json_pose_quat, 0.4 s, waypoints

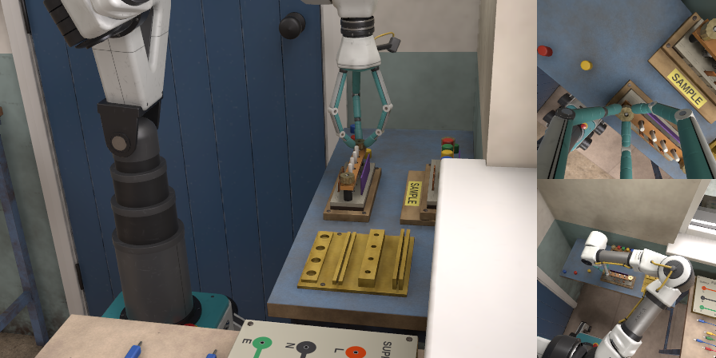R 493 -42 80, 0 0 -100, 23 -97 0, 17, tips 0 -15 199, 12 8 199, -14 7 199. Base. Camera 668 -1287 569, -25 88 -41, 97 25 -7
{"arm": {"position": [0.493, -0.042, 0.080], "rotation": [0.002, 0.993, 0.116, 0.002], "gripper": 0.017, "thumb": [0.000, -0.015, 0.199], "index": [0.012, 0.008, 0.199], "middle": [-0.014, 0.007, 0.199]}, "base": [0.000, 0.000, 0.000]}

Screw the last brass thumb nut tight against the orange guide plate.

{"arm": {"position": [0.492, -0.043, 0.081], "rotation": [0.002, 0.993, 0.114, 0.002], "gripper": 0.026, "thumb": [0.000, -0.019, 0.199], "index": [0.017, 0.010, 0.199], "middle": [-0.017, 0.009, 0.199]}}
